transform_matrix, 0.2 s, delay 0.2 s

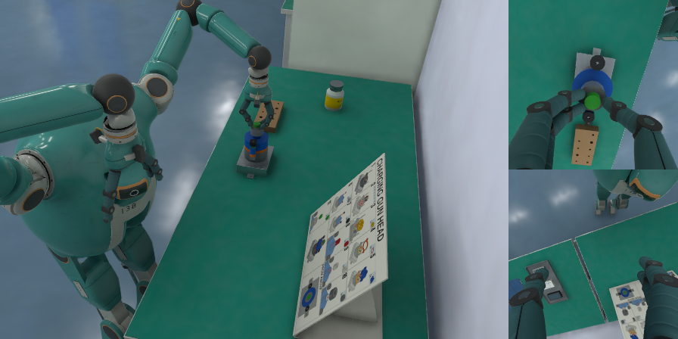R 322 -187 395, 0 0 -100, 0 100 0, 126, tips 0 -75 146, 12 74 147, -12 74 147. L 276 463 175, 0 -1 -100, -93 -37 0, 23, tips 0 21 145, 12 -20 146, -12 -19 146. Base. Camera 867 -711 1067, -35 69 -64, 88 47 3
right matrix: -1.000 -0.001 0.004 0.322 -0.001 1.000 0.000 -0.187 -0.004 0.000 -1.000 0.395; gripper: 0.126; thumb: 0.000 -0.075 0.146; index: 0.012 0.074 0.147; middle: -0.012 0.074 0.147
left matrix: 0.369 -0.929 -0.002 0.276 -0.929 -0.369 -0.006 0.463 0.005 0.004 -1.000 0.175; gripper: 0.023; thumb: 0.000 0.021 0.145; index: 0.012 -0.020 0.146; middle: -0.012 -0.019 0.146
base: 0.000 0.000 0.000

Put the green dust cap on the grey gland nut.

right matrix: -1.000 -0.001 0.004 0.322 -0.001 1.000 -0.001 -0.187 -0.004 -0.001 -1.000 0.395
left matrix: 0.369 -0.929 -0.002 0.276 -0.929 -0.369 -0.006 0.463 0.005 0.004 -1.000 0.178; gripper: 0.026; thumb: 0.000 0.022 0.145; index: 0.012 -0.021 0.146; middle: -0.012 -0.022 0.146
